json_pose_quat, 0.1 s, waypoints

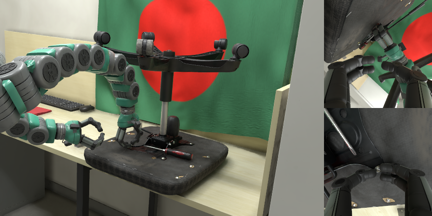R 815 -318 76, 13 -6 -99, -87 48 -14, 6, tips 0 -12 129, 12 11 131, -12 11 131. L 682 -267 157, 75 -65 -13, 57 53 63, 12, tips 0 15 129, 12 -14 130, -12 -14 130. Camera -406 -931 591, 90 36 -25, 39 -92 7
{"right": {"position": [0.815, -0.318, 0.076], "rotation": [0.038, -0.507, 0.859, -0.060], "gripper": 0.006, "thumb": [0.000, -0.012, 0.129], "index": [0.012, 0.011, 0.131], "middle": [-0.012, 0.011, 0.131]}, "left": {"position": [0.682, -0.267, 0.157], "rotation": [0.661, 0.483, 0.575, -0.011], "gripper": 0.012, "thumb": [0.000, 0.015, 0.129], "index": [0.012, -0.014, 0.130], "middle": [-0.012, -0.014, 0.130]}}

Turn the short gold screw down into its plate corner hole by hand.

{"right": {"position": [0.817, -0.319, 0.075], "rotation": [0.042, -0.404, 0.912, -0.053], "gripper": 0.004, "thumb": [0.000, -0.013, 0.129], "index": [0.012, 0.011, 0.130], "middle": [-0.012, 0.005, 0.131]}, "left": {"rotation": [0.658, 0.485, 0.576, -0.011], "index": [0.012, -0.013, 0.130]}}
